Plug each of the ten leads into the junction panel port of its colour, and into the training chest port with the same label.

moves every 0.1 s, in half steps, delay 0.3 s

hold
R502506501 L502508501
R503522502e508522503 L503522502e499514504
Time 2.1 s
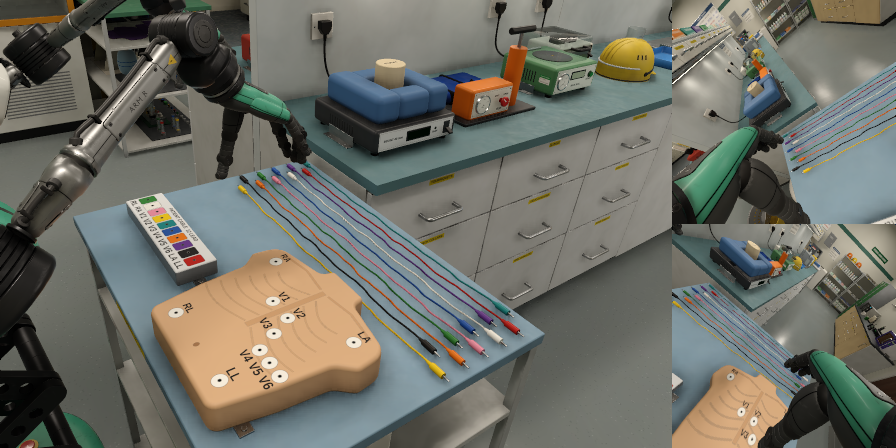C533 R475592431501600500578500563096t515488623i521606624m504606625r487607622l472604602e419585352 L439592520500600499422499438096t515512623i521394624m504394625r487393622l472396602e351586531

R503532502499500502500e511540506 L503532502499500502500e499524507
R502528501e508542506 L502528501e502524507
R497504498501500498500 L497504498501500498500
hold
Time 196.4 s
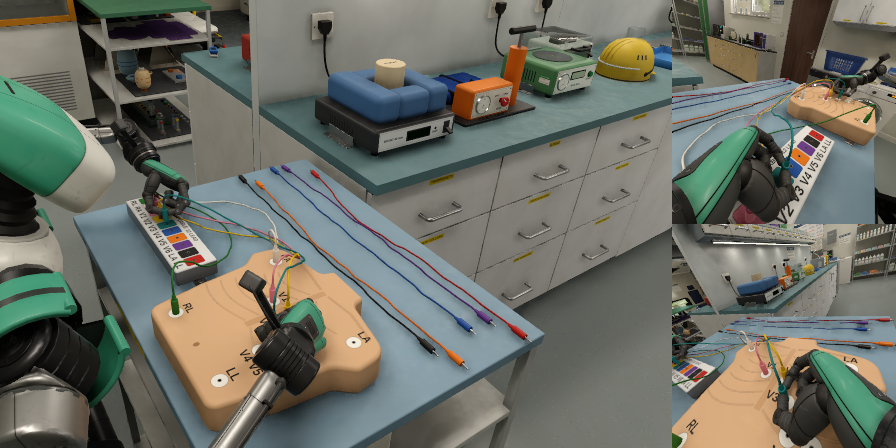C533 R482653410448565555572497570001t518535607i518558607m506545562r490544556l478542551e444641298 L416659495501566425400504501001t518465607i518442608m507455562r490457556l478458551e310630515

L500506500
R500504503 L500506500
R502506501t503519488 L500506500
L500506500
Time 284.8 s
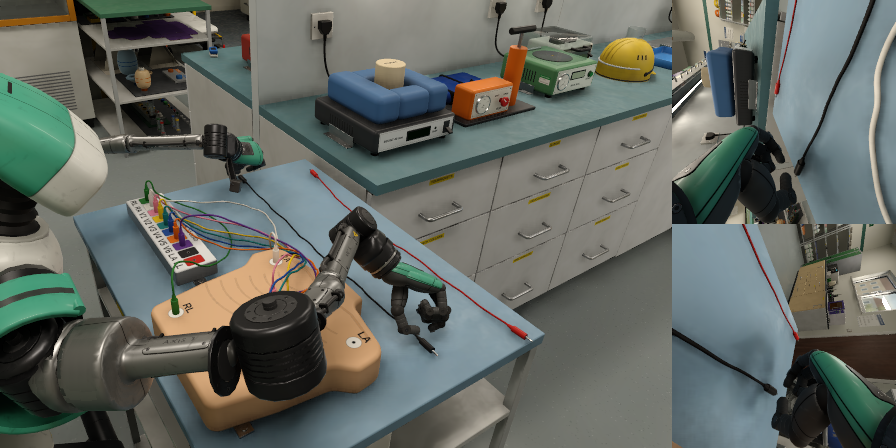C533 R546666419520579441595500532006t517532606i518562608m506543574r490540566l478539560e488613359 L447667564464573558415500448006t517468607i518438608m506457574r490460566l479461560e359638529

R503512495 L496514505
hold
Ri500500501
Rt500502501i500498501 Lt501499500i500503500
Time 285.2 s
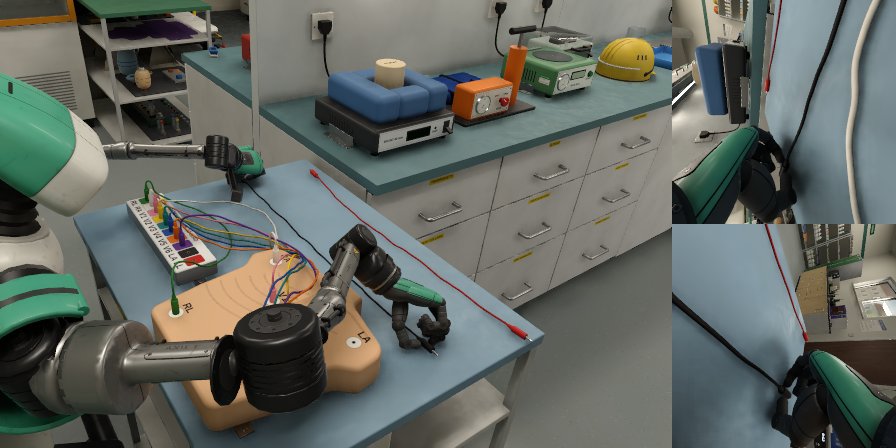C533 R547672418522579442594500535006t517532606i518562607m506543574r490540566l478539560e489615357 L446673565464573558415500447005t517468606i518438608m506457574r490460566l479461560e358640529

Rt500504501i500496501 Lt500497500i500505500
hold
Rt501503500i501495501 Lt501497500i501505500
Rt501500499i500498499 Lt501502500i500501500
Rt501505496i501494496m500500498r500500498l501501498 Lt501497498i501504498m500500499r500500499l500500499
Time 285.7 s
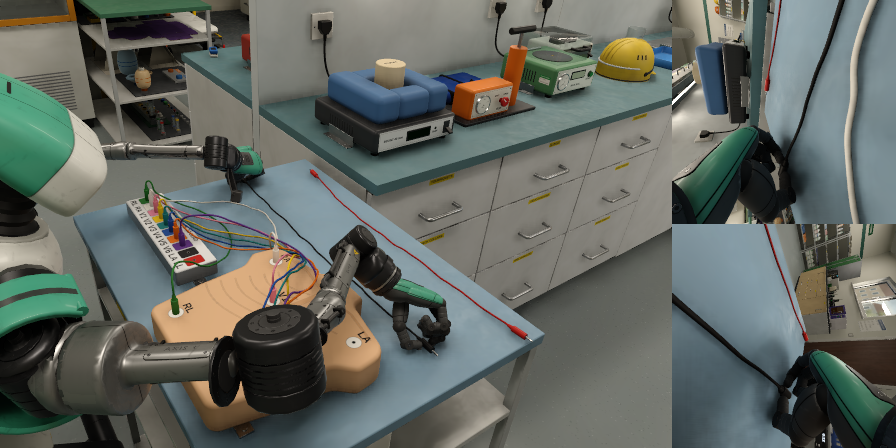C533 R547672418522579442594499535003t517534606i518561607m506543574r490540566l478539560e489616357 L446673565464573558415501447003t517466606i518439608m506457574r490460566l479461560e358640529

Rt502510494i502490494m500500497r500500497 Lt501492495i501508495m500500497r500500497l500500497
Rt502511494i502489494m500500497r500500497l501500497 Lt502488494i502511494l501500497
Ri502488495m500500497r500500497l500500497 Lt502489495m500500497r500500497
Rm500500497r500500497 Li503512494m500500497r500500497l501499498
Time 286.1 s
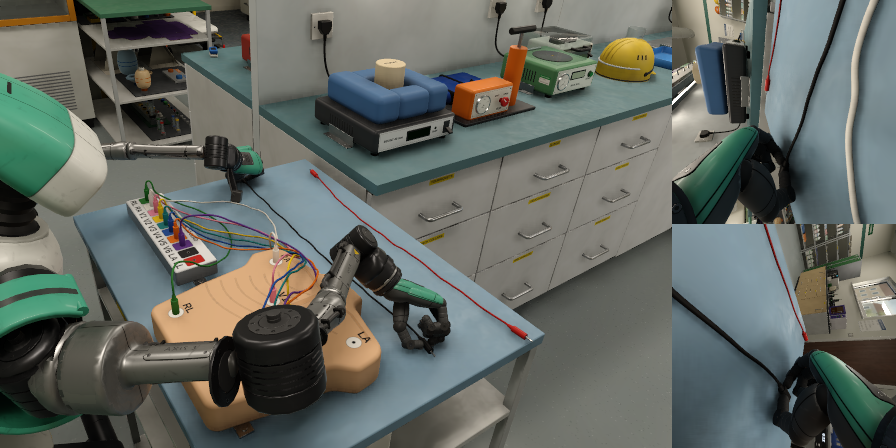C533 R547672418522579442594499535001t517535606i518559607m506543573r490540566l479539559e489616357 L446673566464573558415501447001t517465606i518441607m506457574r490460566l479461559e358640529

Rm500500497r500500497l500500498 Lt502489494m500500497l500500498
Rt501511494i502488494m500500497r500500497l501501498 Lt501488494i501512494m500500497r500500497l500500498
Lm500500497l500500498
Rm500500497r500501497l500501498 L501514498498500504500t502488494m500500497r500499497l500499498
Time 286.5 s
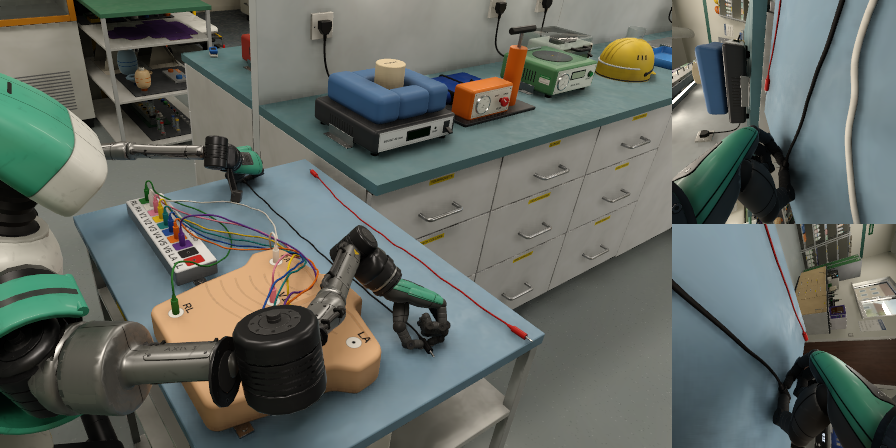C533 R547672418522579442594499535000t518536606i518559607m507543569r490540561l479540555e489616357 L446673566464573558415501447000t518464605i520442607m507457570r491460562l479460556e357640529

hold
L501502503500500500500m500499497r499499498l500499498
Rm500501498r499501499l500501499
hold
